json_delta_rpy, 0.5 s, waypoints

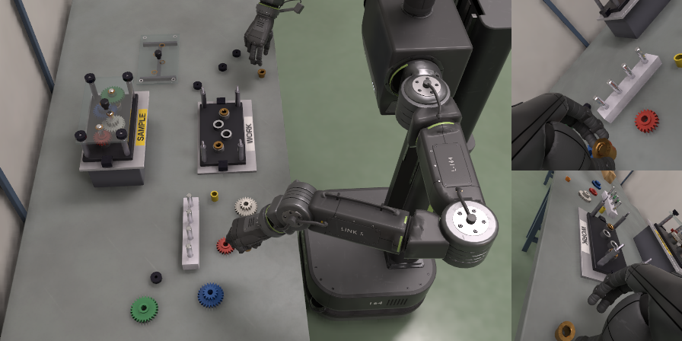R 371 -218 74, 0 0 -100, 53 85 0, 35, tips 12 16 105, 20 63 105, 5 63 105, -8 34 56, -18 33 50. L 439 404 118, 0 1 -100, -99 17 0, 17, tips 12 -25 104, 21 -54 105, 5 -55 105, -8 -34 49, -18 -33 44. Base. Camera 457 1000 1173, -3 -60 -80, -100 5 0

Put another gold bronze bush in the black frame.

{"right": {"position": {"x": -1.1, "y": -0.8, "z": -5.8}, "rotation": {"roll": 0.0, "pitch": 0.1, "yaw": 2.0}, "thumb": {"thumb_x": 0.1, "thumb_y": -0.1, "thumb_z": 0.0}, "middle": {"middle_x": 0.0, "middle_y": 0.1, "middle_z": 0.0}, "ring": {"ring_x": 0.0, "ring_y": 0.0, "ring_z": 0.1}, "little": {"little_x": 0.4, "little_y": 0.3, "little_z": 0.3}}, "left": {"position": {"x": 14.6, "y": -143.2, "z": 10.5}, "rotation": {"roll": -0.3, "pitch": 0.0, "yaw": -3.6}, "grip": 0.03, "thumb": {"thumb_x": 2.0, "thumb_y": -12.0, "thumb_z": -4.1}, "index": {"index_x": -1.3, "index_y": 6.8, "index_z": -2.0}, "middle": {"middle_x": -0.1, "middle_y": 5.9, "middle_z": -2.4}, "ring": {"ring_x": 0.0, "ring_y": -1.0, "ring_z": -1.3}, "little": {"little_x": -0.1, "little_y": -1.4, "little_z": -0.8}}, "base": {"forward": 0.0, "left": -0.1, "turn_left": 0.0}}
